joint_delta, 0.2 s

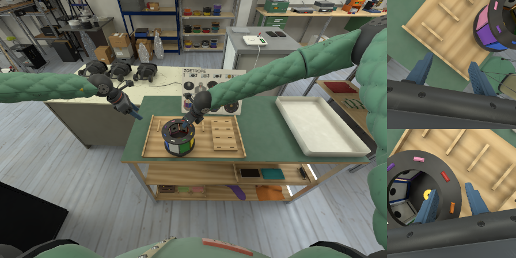R joints 101 28 -123 117 -118 42 53, 693 35 172, 29 34 -89, 76 -65 0, 48. L joints 105 64 -122 118 -87 44 -13, 705 288 228, 21 -40 -89, -88 -47 0, 64. Torso joints 885. Base. Head 0 48. Camera 145 5 742, 66 0 -75, 1 -100 0

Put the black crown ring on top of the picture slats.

R527525501530516512504500 L500500500501499500501500 E500500
